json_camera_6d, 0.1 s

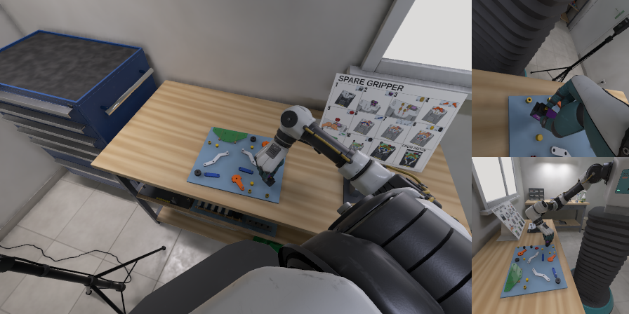R 112 68 716, 0 59 80, -75 53 -39, 6, tips 16 31 124, 16 60 126, 7 45 63, -10 43 56, -22 42 51. Base. Head -31 53. Camera 1494, 0 -59 -80
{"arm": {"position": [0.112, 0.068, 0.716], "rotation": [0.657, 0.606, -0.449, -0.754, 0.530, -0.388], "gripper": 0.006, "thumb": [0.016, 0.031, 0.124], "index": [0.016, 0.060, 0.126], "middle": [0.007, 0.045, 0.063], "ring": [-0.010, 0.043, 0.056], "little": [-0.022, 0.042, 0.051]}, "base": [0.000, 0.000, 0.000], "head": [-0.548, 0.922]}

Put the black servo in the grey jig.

{"arm": {"position": [0.112, 0.068, 0.716], "rotation": [0.657, 0.606, -0.449, -0.754, 0.530, -0.388], "gripper": 0.000, "thumb": [0.019, 0.053, 0.116], "index": [0.019, 0.038, 0.117], "middle": [0.007, 0.045, 0.062], "ring": [-0.010, 0.043, 0.056], "little": [-0.022, 0.042, 0.051]}, "base": [0.000, 0.000, -0.006], "head": [-0.547, 0.922]}
